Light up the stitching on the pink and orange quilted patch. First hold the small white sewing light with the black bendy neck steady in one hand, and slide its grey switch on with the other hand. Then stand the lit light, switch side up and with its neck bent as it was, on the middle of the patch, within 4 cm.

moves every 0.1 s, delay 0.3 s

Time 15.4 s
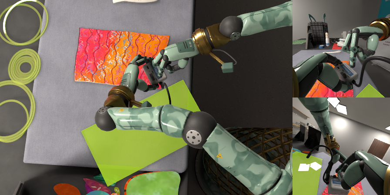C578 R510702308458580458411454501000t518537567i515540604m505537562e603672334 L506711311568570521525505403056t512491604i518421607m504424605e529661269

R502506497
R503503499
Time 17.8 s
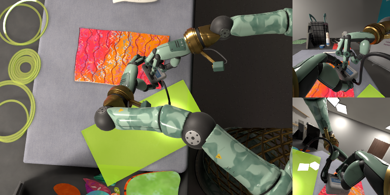C578 R508701311458580458411454501000t518537568i514542605m505537562e603671334 L504711312567570524529505405056t515490604i517420606m503424605e529660269

R528476492 L480500513500482500500
R526481489 L479503513500482500500
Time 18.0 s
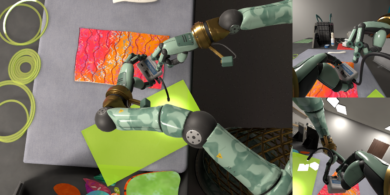C578 R513695312458580458411454501000t518537568i514542605m505537562e608666339 L500711314564570532540505408056t515491604i517420607m503424605e529660269

R523485488 L479507512500482500500
R518489488e509483502 L483511510500482500500
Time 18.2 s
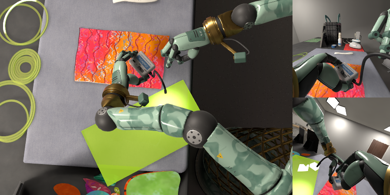C578 R518689312457580458411454501000t518537568i514541605m505537562e612658343 L495711317559570540552505415056t514491604i517420607m504424605e529660268

R514493489e506494502 L488514509500483500500
R510497492499500500500e503498501 L494516506500485501500
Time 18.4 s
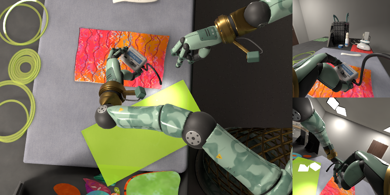C578 R523685310457580459411453501000t518537568i514541605m505537562e615650343 L490712321553570547563504422056t514491604i517420607m504424605e528662268

Re499499499 L499516502499488501500
L501513500499493500500
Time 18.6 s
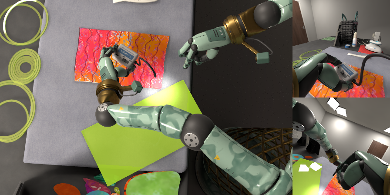C578 R526683309458580459411454501000t518537568i514541605m505537562e617649344 L485714323547570554573504431056t514491604i517420607m504424605e529664268

L502509499500497500500t499474495
L503505498
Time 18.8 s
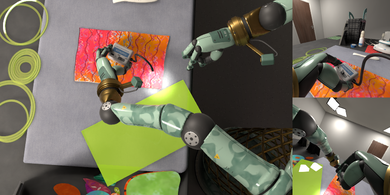C578 R527682308458580458411454501000t518537568i514541605m505537562e618648344 L483718324541570558579504439056t514491604i517420607m504424605e530665270

hold
hold
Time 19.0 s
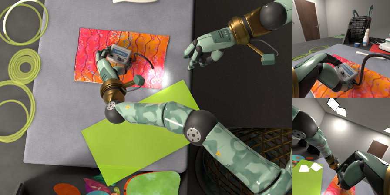C578 R527682308458580458411454501000t518537568i514541605m505537562e617648344 L483721325538571560582504443056t514491604i517420607m504424605e530667270

hold
hold
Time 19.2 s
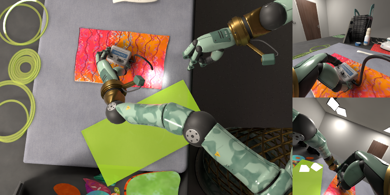C578 R527682308458580458411454501000t518537568i514541605m505537562e617648344 L483722325538570560582504443056t513491604i517421607m504424605e530667269

hold
Lt501487499i500507501m500508500
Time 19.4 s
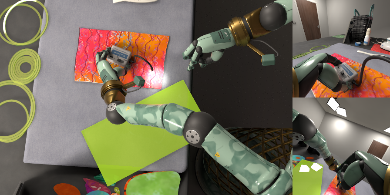C578 R527682308458580458411454501000t518537568i514541605m505537562e617648344 L483722325538571560582504443056t512491604i517421607m504424605e530667269

Lt499500500i499500500m500501500
Lt500501500i500499500m500499500
Lt500502500i500497500m500497500
Lt500503500m500496500
Lt500510499i500497499m500492500
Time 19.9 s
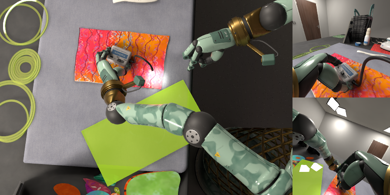C578 R527682308458580458411454501000t518537568i514541605m505537562e617648344 L483722325538571560582504443060t512493604i517419607m504422605e530667269

Lt500512500i500494498m500495500
Lt500508500i501492497m500499500
Li501492497
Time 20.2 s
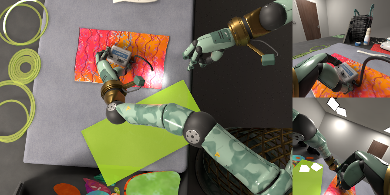C578 R527682308458580458411454501000t518537568i514541605m505537562e617648344 L483722325538571560582504443063t512495604i517418607m504419605e530667269

Li500495498
L502495497t501499500
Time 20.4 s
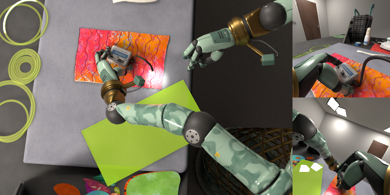C578 R527682308458580458411454501000t518537568i514541605m505537562e617648344 L483722325538571560582504443075t512504604i517417606m504416606e530667270

L501488495i500497499
L500481491i500499500
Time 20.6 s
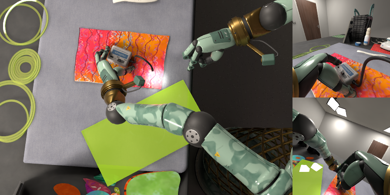C578 R527682308458580458411454501000t518537568i514541605m505537562e617648344 L483722325538571560582504443077t512505604i518414605m504417605e530667270

L499475487i500501500
L497471484i500504500
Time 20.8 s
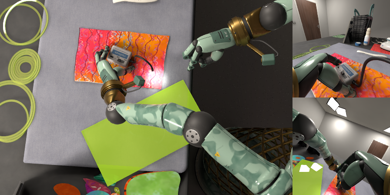C578 R527682308458580458411454501000t518537568i514541605m505537562e617648344 L482721324538571560582504443076t513504604i517414605m504417606e530665270

L495470481
L493472479
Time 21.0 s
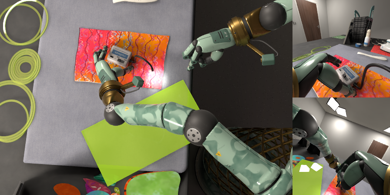C578 R527682308458580458411454501000t518537568i514541605m505537562e617648344 L482717322538570560582504443076t513504604i517413605m504417606e530661270

L492475478
L494479481
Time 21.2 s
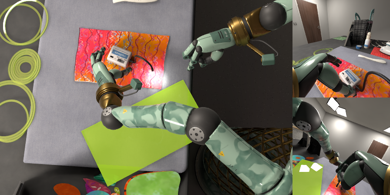C578 R527682308458580458411454501000t518537568i514541605m505537562e617648344 L480710319538571560582504443074t513504604i517417605m504417606e530656270

L496484486
L499490491
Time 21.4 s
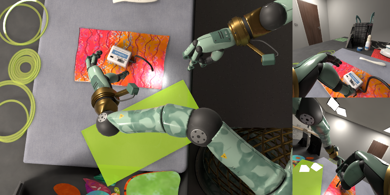C578 R527682308458580458411454501000t518537568i514541605m505537562e617648344 L478704314538571560582504443074t513504604i517417605m504417606e529652268

hold
hold
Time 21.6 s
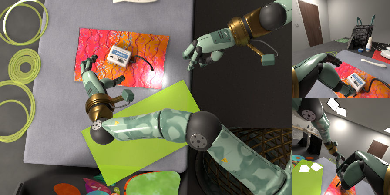C578 R527682308458580458411454501000t518537568i514541605m505537562e617648344 L476700310538571560582504443074t513504604i517417605m504417606e528650266

hold
hold
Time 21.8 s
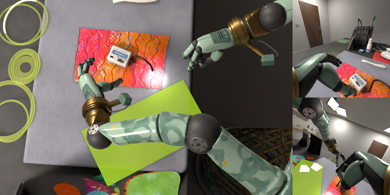C578 R527682308458580458411454501000t518537568i514541605m505537562e617648344 L476698308538571560582504443074t513504604i517417605m504417606e528649266

hold
hold
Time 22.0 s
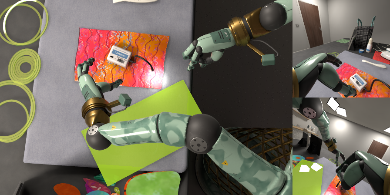C578 R527682308458580458411454501000t518537568i514541605m505537562e617648344 L476698309538571560582504443074t513504604i517417605m504417606e528649266

L502500500
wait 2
L503499499
hold
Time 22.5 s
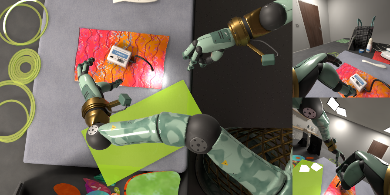C578 R527682308458580458411454501000t518537568i514541605m505537562e617648344 L476699309538571560582504443074t513504604i517417605m504417606e528650266

hold
hold
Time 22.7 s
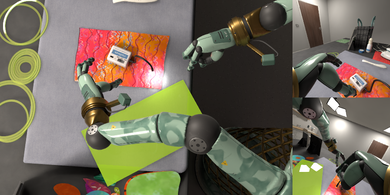C578 R527682308458580458411454501000t518537568i514541605m505537562e617648344 L476699309538571560582504443074t513504604i517417605m504417606e528650266

hold
hold
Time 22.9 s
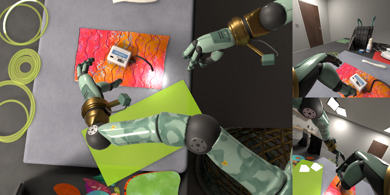C578 R527682308458580458411454501000t518537568i514541605m505537562e617648344 L476698309538571560582504443074t513504604i517417605m504417606e528649266

hold
hold
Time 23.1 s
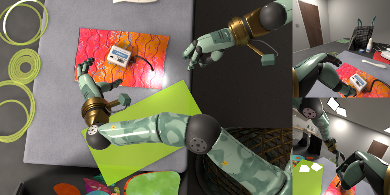C578 R527682308458580458411454501000t518537568i514541605m505537562e617648344 L476698309538571560582504443074t513504604i517417605m504417606e528649266

hold
hold
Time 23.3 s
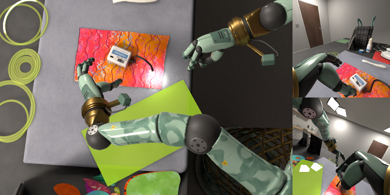C578 R527682308458580458411454501000t518537568i514541605m505537562e617648344 L476698309538571560582504443074t513504604i517417605m504417606e528650266

done
